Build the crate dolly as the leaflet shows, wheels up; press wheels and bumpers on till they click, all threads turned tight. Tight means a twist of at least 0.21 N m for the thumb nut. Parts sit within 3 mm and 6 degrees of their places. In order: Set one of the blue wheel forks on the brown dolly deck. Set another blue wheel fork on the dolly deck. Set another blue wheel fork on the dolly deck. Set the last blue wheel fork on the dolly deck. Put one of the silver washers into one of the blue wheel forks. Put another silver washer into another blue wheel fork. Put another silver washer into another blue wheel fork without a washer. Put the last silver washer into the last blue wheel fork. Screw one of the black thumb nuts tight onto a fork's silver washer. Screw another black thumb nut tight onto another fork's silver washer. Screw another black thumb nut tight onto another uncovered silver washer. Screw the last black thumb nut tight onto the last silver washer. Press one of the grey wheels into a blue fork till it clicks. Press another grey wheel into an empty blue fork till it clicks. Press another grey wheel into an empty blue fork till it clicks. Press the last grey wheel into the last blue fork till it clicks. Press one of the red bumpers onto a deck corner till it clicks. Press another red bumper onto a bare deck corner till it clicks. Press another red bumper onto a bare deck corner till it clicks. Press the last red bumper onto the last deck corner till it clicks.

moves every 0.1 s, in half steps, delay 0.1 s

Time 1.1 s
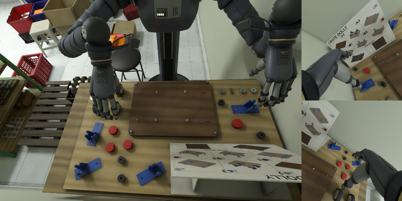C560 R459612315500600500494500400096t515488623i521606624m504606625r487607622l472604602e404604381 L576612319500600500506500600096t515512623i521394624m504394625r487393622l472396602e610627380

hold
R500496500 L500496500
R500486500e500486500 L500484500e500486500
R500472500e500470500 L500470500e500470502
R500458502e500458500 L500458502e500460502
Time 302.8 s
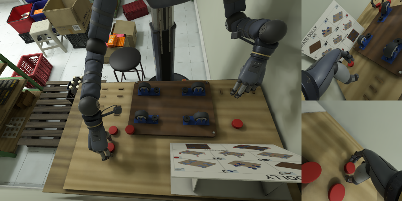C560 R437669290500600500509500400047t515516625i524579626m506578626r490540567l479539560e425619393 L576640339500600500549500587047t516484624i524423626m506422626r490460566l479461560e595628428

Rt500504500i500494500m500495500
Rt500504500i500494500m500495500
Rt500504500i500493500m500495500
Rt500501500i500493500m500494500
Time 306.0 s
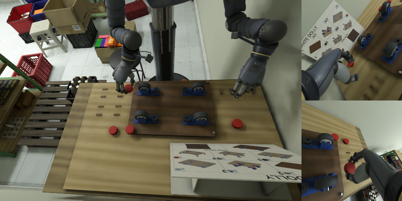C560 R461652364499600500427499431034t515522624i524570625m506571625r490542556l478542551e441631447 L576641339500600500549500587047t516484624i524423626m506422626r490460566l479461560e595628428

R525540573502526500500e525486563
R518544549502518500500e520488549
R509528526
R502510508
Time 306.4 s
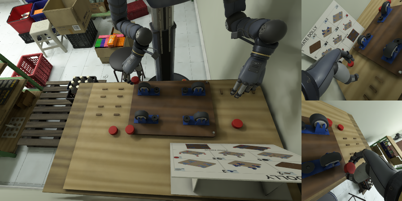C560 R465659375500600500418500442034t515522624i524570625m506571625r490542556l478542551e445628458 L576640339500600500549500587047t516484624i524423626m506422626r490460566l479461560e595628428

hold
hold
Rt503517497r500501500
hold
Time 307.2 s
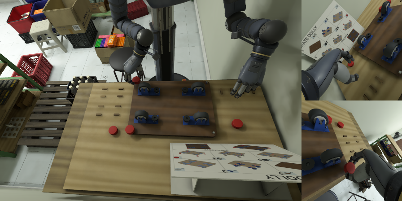C560 R465660375500600501418500442034t516522625i524570625m506571625r490543556l478542551e445628458 L576641339500600500549500587047t516484624i524423626m506422626r490460566l479461560e595628428

R500510500t501517496
R500512500
R500512500
R500512502
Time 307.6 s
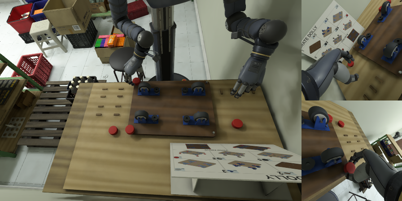C560 R465663375500600501418500442034t516522624i524570625m506571625r490543556l478542551e445628458 L576640339500600500549500587047t516484624i524423626m506422626r490460566l479461560e595628428

R500510502
R500508500
hold
hold
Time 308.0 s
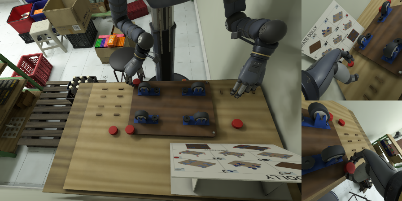C560 R464664375500600501418500442033t516522624i524570625m506571625r490543556l478542551e445628459 L576640339500600500549500587047t516484624i524423626m506422626r490460566l479461560e595628428

R500500500t500511498i499494499m500495499
R500498500t500503500i500499500m500499500
R500496500t500499500i500501500m500501500
R500494500t500498500i500502500m500502500
R500482502498500500500t500497500i500503500m500503500
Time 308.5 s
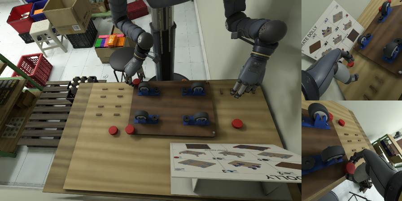C560 R465663375500600500418500442038t516519625i525572626m506573625r490543556l478542551e445628459 L576641339500600500549500587047t516484624i524423626m506422626r490460566l479461560e595628428

R500472502t500495500i500506500m500505500r500500501l500500501
R498480502i500506500m500505500r500497503l500499504
R500492500i499504500r500497504l501497504
Rr500500504l501499504
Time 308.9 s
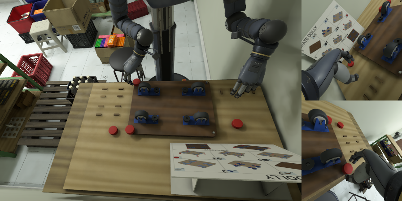C560 R464660375500600500418500442048t515515625i524578626m506578626r490540559l478540554e445628459 L576640339500600500549500587047t516484624i524423626m506422626r490460566l479461560e595628428

R500500500r500500503
Rl500500502
Rr500500502l500500502
Rr500500502
R498500500r500500502l500500502
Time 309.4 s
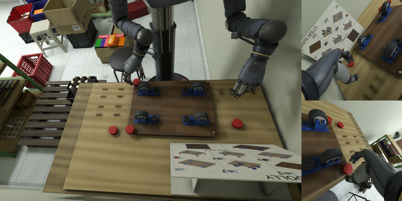C560 R464660375500600500418500442049t515515625i524578626m506578626r490541563l478540557e445628459 L576640339500600500549500587047t516484624i524423626m506422626r490460566l479461560e595628428

Rr500500502
Rr500500502
Rl501500501
hold
Rt500509500i500491500m500491500l501499501
Rt500512500i500487500m500488500
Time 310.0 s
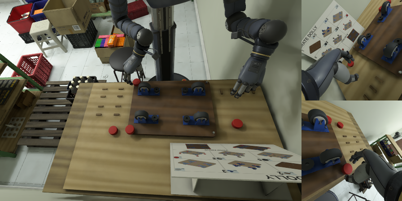C560 R464660375500600500418500442045t516516625i524576626m506576626r490541565l479539559e445628459 L576640339500600500549500587047t516484624i524423626m506422626r490460566l479461560e595628428

Rt499512500i500487500m500487500
Rt500510500i500494500m500494500
Rt500505500i500495500m500495500
Rt500500499i500498499m500499499
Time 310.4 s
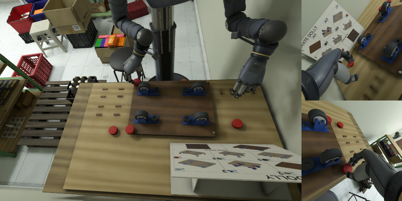C560 R464660375500600500418500442020t515529625i524565626m506565626r490541566l479539560e445628459 L576640339500600500549500587047t516484624i524423626m506422626r490460566l479461560e595628428

Rt501510497i499493498m500493498r500500499l500500499
Rt500502500i500499500m500499500r500500501l500501500
R500506500l500501500
R500518500t499497501m500502501l500500501
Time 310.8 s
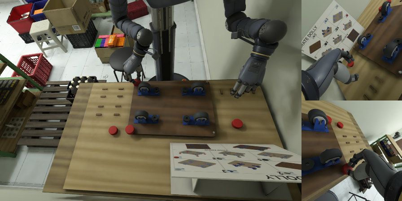C560 R464660375500600500418500442014t515532624i523561625m506562625r490541566l479540560e445628459 L576640339500600500549500587047t516484624i524423626m506422626r490460566l479461560e595628428

R500524500e488498501
R500530502e480498495
R500536502e480500495
R498544500i500501500l500500499e480500495
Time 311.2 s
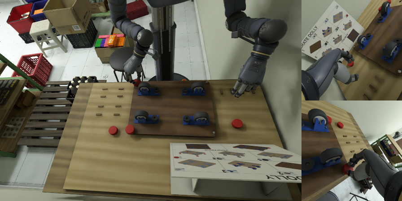C560 R464661375500600498418499442014t515533624i523561625m506562625r490541566l478539560e442627458 L576640340500600500549500587047t516484624i524423626m506422626r490460566l479461560e595628429

R498548500504500500500t500498501e484498497
Rt501499501e490498500
R498538500t501507499i500496499m500496499r500500498l501500499
R498518500t502517495i499491497m500492497r500500497l501500497
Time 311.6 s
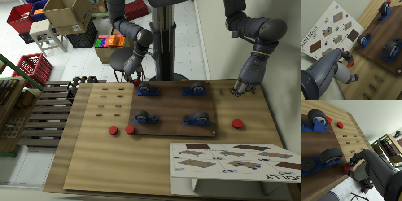C560 R464661375501600497418499443014t515533623i523561625m506562624r490541566l478539559e440627457 L576640340499600500549500587047t516484624i524423626m506422626r490460566l479461560e595628429

R500504500t503527489i498486495m499487494r500500497
R498494498t503524490i498489496m499491496r500500497l501500497
R500486500t499486505i501508503m500508504r500500502l500500502
Rt499485505r500500502l500500502
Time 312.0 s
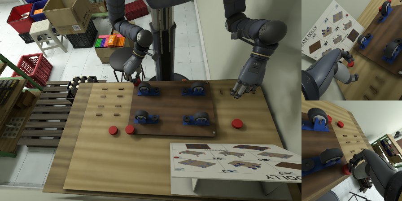C560 R464660375500600500418500442001t515541622i523558624m506557623r490540564l479539557e441628456 L576640339500600500549500587047t516484624i524423626m506422626r490460566l479461560e595628428

R500496502
Rr500500501l500500502
Rt500498500i500501500m500501500
R495490486500498500500t500490500i500509500m500509500r500500501l500500501
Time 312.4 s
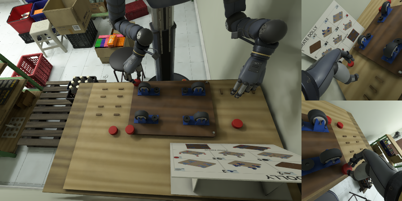C560 R464659375500600500418500442016t515532624i523562625m506562625r490540566l479539560e441628456 L576640339500600500549500587047t516484624i524423626m506422626r490460566l479461560e595628428

R489476468500494500500t500482500i500517500m500517500
R478476443500488500500t500481500i500519500m500519500 L500500500
R464488417500484500500
R458496404500482500500e467508423
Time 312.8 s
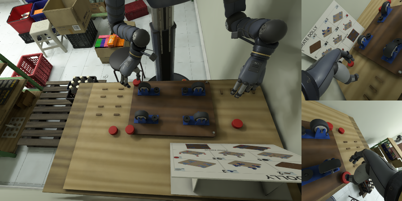C560 R460655363500600500423500436053t515513624i523581625m506581625r490540566l479539560e438630446 L576640339500600500549500587047t516484624i524423626m506422626r490460566l479461560e595628428

R458498400500480500500e463502422
R458500400500480500500e467498425
R460502402500480500500e471494429
R460502402498480500500e471490433
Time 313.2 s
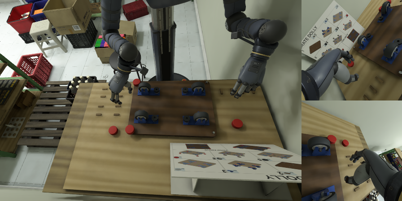C560 R450656341500600501434501425057t515511624i523583625m506583625r490540566l479539560e431630429 L575640339500600500549500587047t516484624i524423626m506422626r490460566l479461560e595628428

R460504402498480500500e473486433
R458510404500480500500e475482435 L500500500
R460514404500482500500e479480437
R464520415498484500500
